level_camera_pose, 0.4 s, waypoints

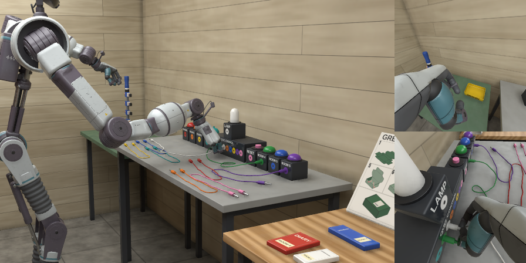R 95 525 2425, 23 80 56, 40 45 -80, 0, tips 21 51 131, 28 64 134, 9 55 80. L -489 250 3032, 43 88 -18, -39 0 -92, 10, tips 25 -36 133, 26 -80 136, 8 -54 93. Base. Camera 553, 0 17 98, 100 1 0
R524631856523580556540545420000t500500500i500500500m500500500 L378563999543588482461500408010t500500500i500500500m500500500 B500500500

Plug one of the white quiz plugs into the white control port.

R524631856523580556540544420013t503483503i498518501m499499512
